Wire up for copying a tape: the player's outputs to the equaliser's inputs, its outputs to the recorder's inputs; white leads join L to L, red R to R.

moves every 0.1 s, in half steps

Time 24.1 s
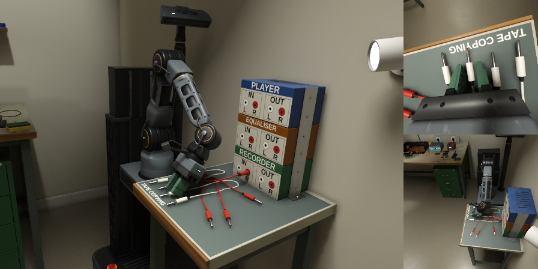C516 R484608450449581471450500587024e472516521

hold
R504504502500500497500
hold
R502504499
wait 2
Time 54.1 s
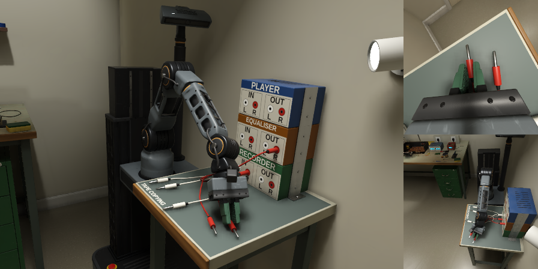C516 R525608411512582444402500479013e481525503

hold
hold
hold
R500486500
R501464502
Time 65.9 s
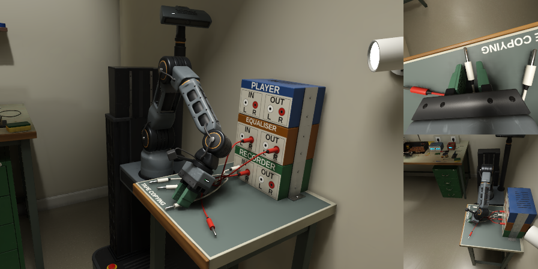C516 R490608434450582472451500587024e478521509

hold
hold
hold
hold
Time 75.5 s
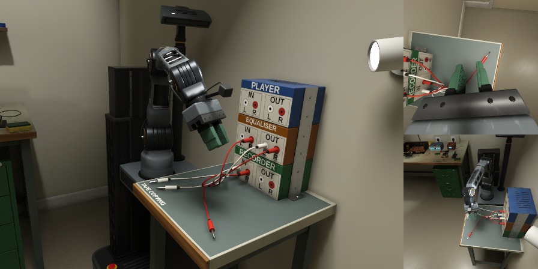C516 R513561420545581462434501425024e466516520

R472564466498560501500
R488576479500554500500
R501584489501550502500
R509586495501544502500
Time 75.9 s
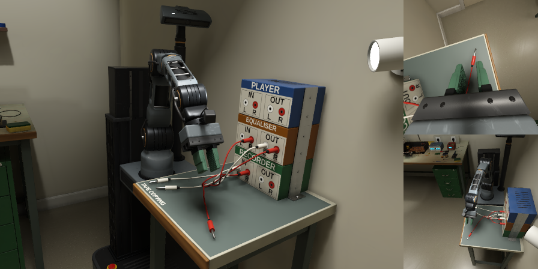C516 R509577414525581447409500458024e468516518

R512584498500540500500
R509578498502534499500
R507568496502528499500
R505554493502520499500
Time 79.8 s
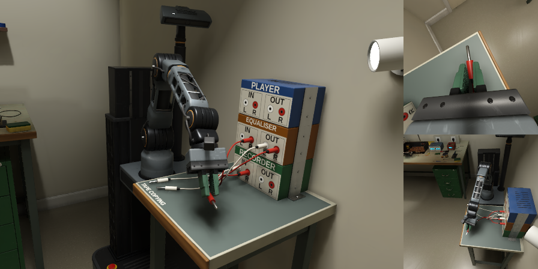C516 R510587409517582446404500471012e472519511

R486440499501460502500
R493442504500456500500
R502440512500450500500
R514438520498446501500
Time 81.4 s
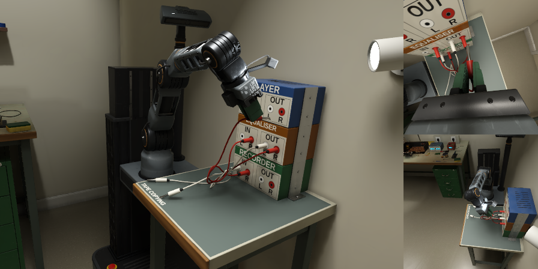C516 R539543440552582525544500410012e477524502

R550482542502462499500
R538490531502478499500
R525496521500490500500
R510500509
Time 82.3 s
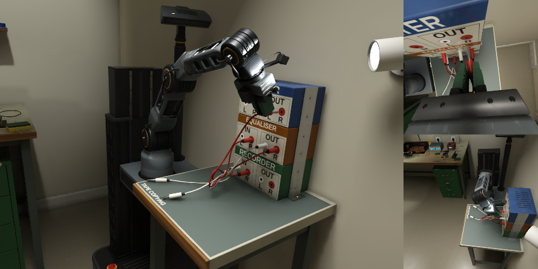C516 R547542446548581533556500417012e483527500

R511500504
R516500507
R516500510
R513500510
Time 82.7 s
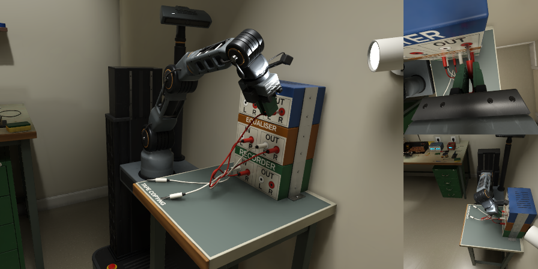C516 R550542448548581533556500417012e484528500

R509500508
R505500503
hold
hold
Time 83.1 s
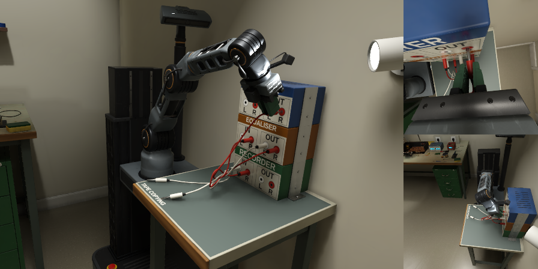C516 R551542448548581533556500417012e484527500

hold
R509500505
R517500512
R521500513
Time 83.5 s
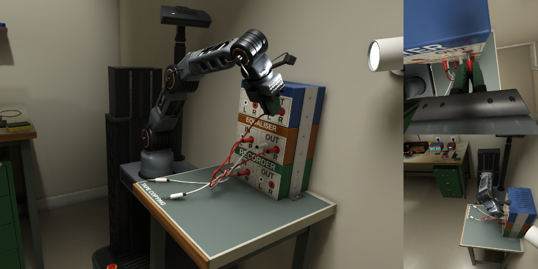C516 R553542450548582532556500417012e485527501

R521500513
R521500513
R523500515
R524500516
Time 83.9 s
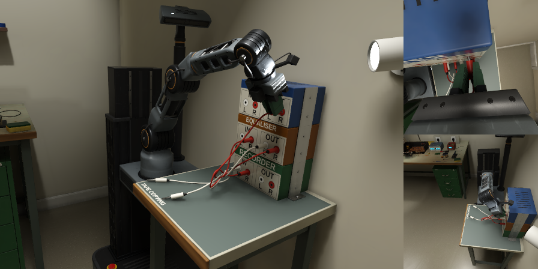C516 R555542451547582532556500417012e486528501

R523500515
R517500512
hold
hold
R505500503
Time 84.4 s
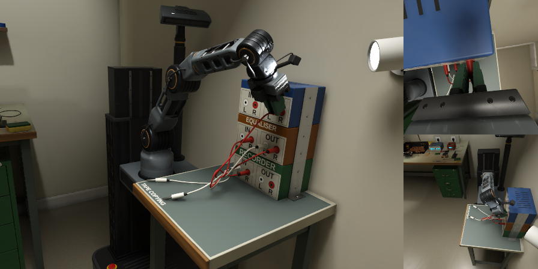C516 R556542452547582532556500417012e486527502

R500500500500500500500
R497500500
R496500498
hold
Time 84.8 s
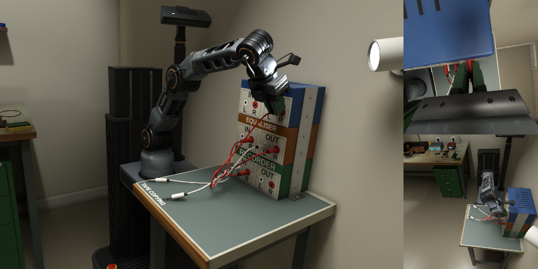C516 R556542452547582532556500417012e486527502

R496500498500500500500
hold
hold
R499500498 B500500500
hold
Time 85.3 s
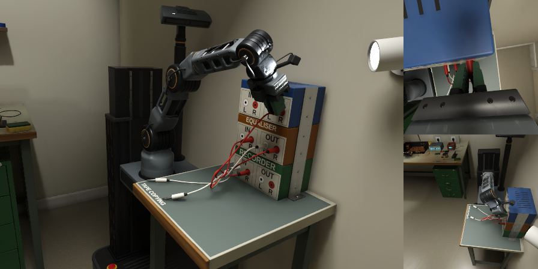C516 R556542452548582532556500417012e486527502

hold
hold
R499500498500500500511
hold
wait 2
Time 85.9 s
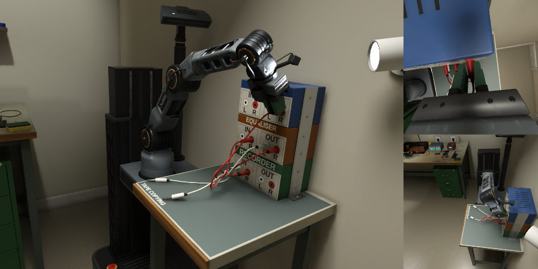C516 R556542452547582532556500417020e486527502

hold
hold
R496494498
R485484492
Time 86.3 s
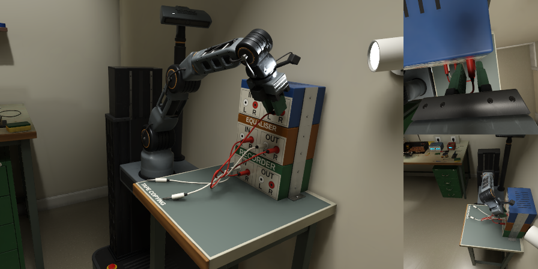C516 R555541451547582532556500417023e486527502

R473476486500506500500
R462474485500522500500
R458480490500540500500
R463498502500554500500
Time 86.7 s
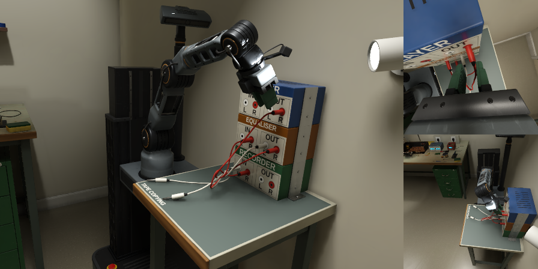C516 R548537449553582521537500407023e481524505

R466512510500564500500
R467516514500568500500
R466518512500568503500
R467522514501568502500
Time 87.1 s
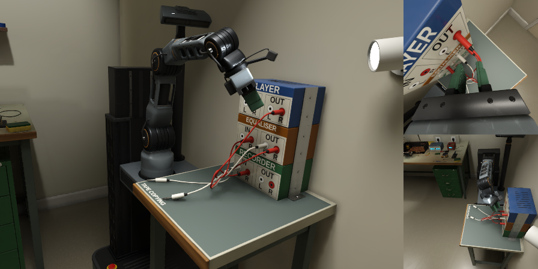C516 R542540451557582497494500400023e469515524

R467524514501566502500
R463524518501566502500
R464526519501564502500
R462528523500560500500
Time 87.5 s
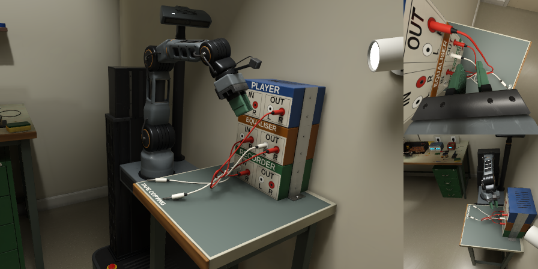C516 R533546456546583468443500418023e461513538

R461530525500558500500
R459532529503558500500
R459534532503558500500
R456538534501556502500
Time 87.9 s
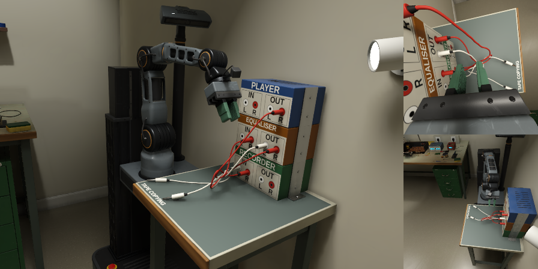C516 R524553462529583453414500449023e452514547

R454542536501554502500
R452546540503554500500
R449548542503556500500
R445548540502558499500
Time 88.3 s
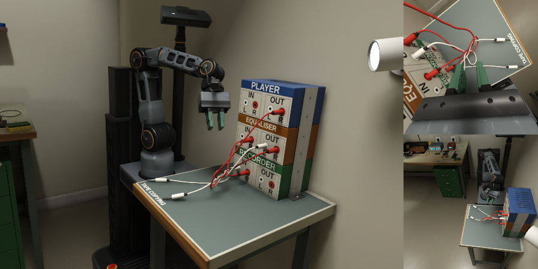C516 R513563471507584446401500487023e445516551

R446550535502560499500
R446550529503562500500
R448550522503564500500
R446550516500566500500
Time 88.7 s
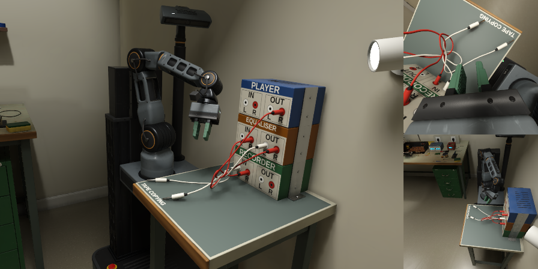C516 R503573476485584448404500527023e442516551

R447548508500566500500
R449546501500568500500
R451544494500570500500
R451542488498570501500
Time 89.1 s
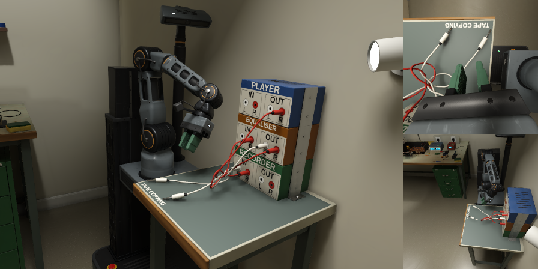C516 R490584476459584463434500575023e449515548

R452542486500570503500
R453544484500568503500
R456546485500564503500
R460544486498556501500
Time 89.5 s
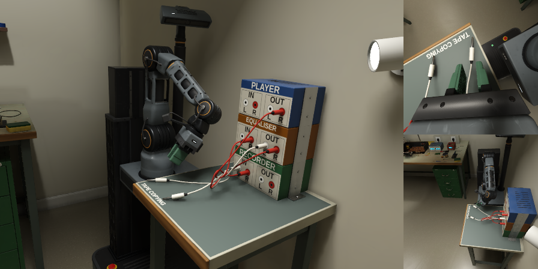C516 R480594473445582488478500597023e459513539

R467538488498542501500
R476528494500526500500
R486520499500512500500
R494510499
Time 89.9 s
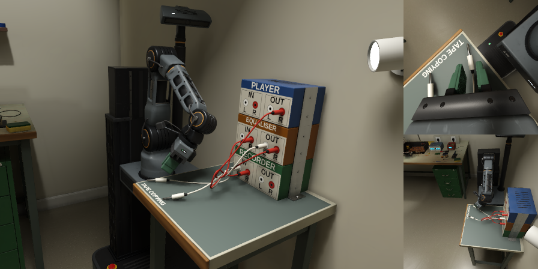C516 R476599472443582497495500600023e463514533

R499502498500500500500
R500500500
hold
hold
R490514498500496500500
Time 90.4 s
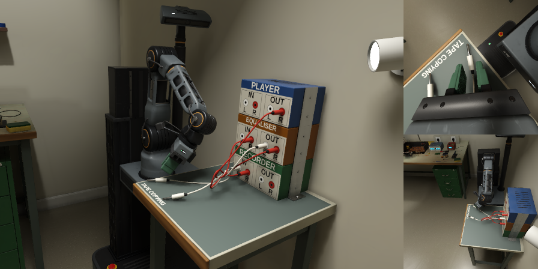C516 R476599472443582497495500600023e464514533

R480532498500494503500
R480540498
R486540499500498500500
R492528499
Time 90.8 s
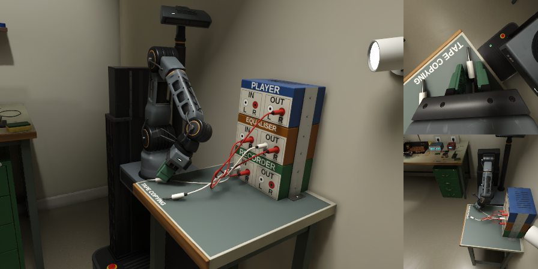C516 R472606472442582496492500600023e465514530

R496514501
R499506498
hold
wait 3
R503504500
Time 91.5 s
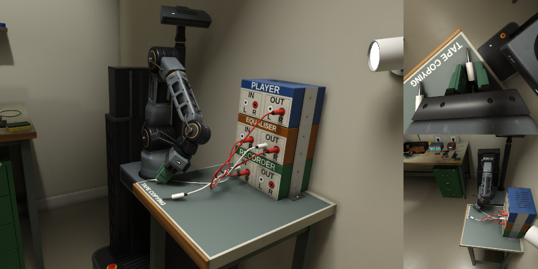C516 R472608472443582496492500600024e465514530

R506504501
hold
hold
R506502501499500498477
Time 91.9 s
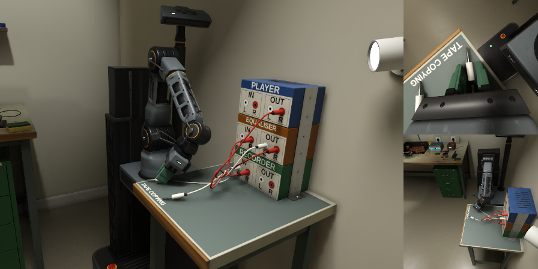C516 R472608472442581495492500600023e466514530

hold
hold
hold
hold
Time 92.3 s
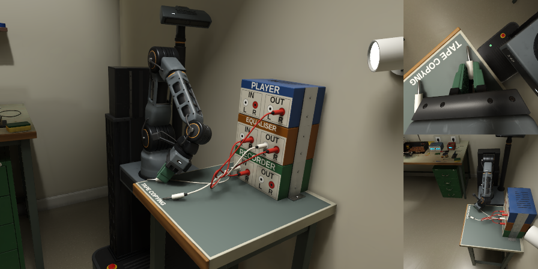C516 R472608472443582495492500600013e465514530

hold
hold
hold
R500486497
R500464497500498500500
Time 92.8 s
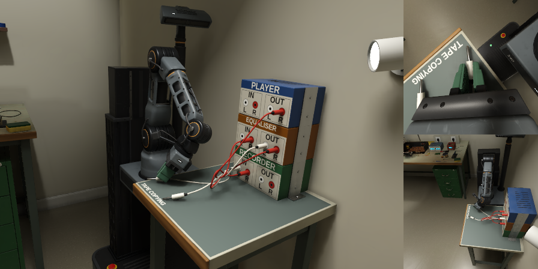C516 R473606472443582495491500600012e465514531

R502432499500492500500
R507414499500482500500
R516428497500462500500
R523456494500444500500
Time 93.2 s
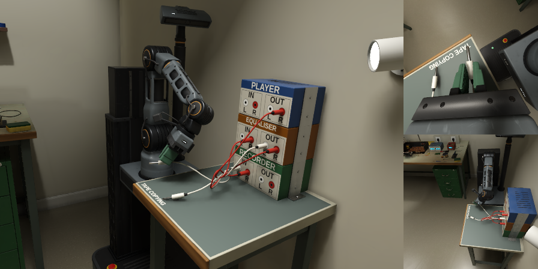C516 R475591471445582483471500596012e458513541

R526472491502434499500
R528480493502432499500
R530484493502432499500
R530486493502432499500
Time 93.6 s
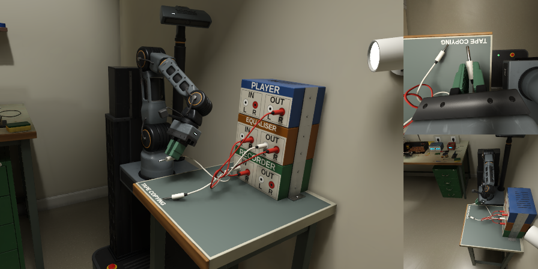C516 R481587469461583460428500569012e451515549

R529484494502434499500
R530486496500436500500
R532486497500436500500
R531486500502436499500
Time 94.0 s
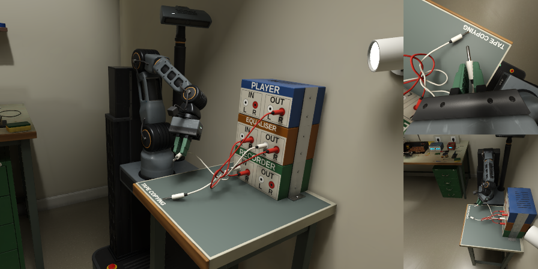C516 R488584469484583447404500528012e445517557

R531486500502438499500
R531488500500442500500
R530488501501444502500
R528488503501446502500
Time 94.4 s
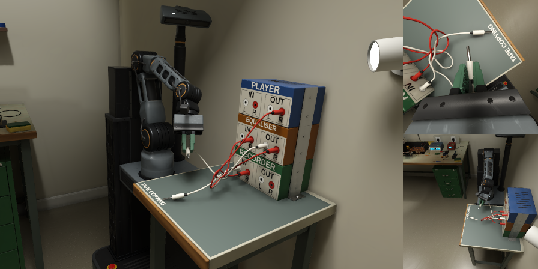C516 R494581469508584446401500485012e442519562

R528488503500446500500
R528488505500448500500
R525488505500450500500
R527490504498450501500
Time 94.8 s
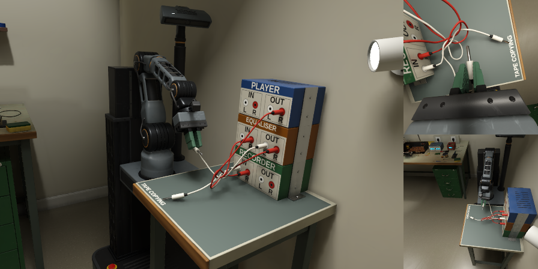C516 R500578470528584453414500449012e444520565

R527490504498450501500
R525490505500450500500
R525490505500446500500
R528490505500444500500
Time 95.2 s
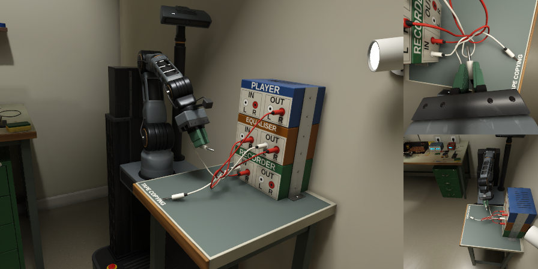C516 R506576471543584467439500421012e448518563

R528490505500442500500
R528490505500440500500
R527488504499438498500
R527488504499436498500
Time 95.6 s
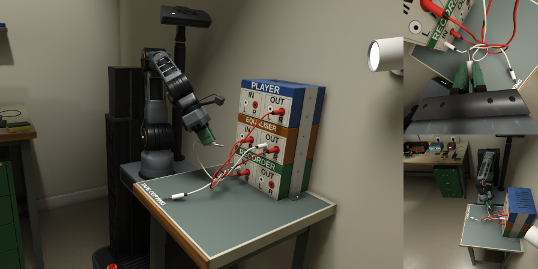C516 R512574472554583489480500402012e453516556

R528488505499434498500
R529490507500432497500
R530490509500432497500
R532490510500436497500
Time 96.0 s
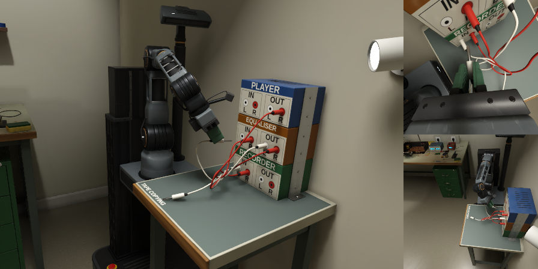C516 R518571473554582517529500404012e458513543

R534492513502444499500
R533494514502454499500
R528498515500470500500
R523500515500486500500
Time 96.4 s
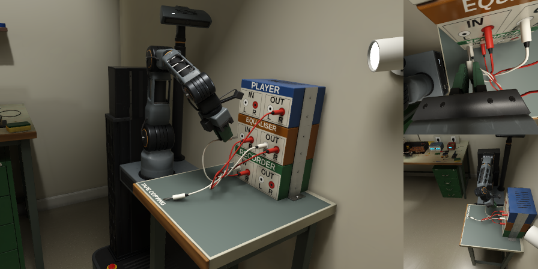C516 R524570476548582532555500416012e462513534

R512500508
R504500502
hold
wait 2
R504500505
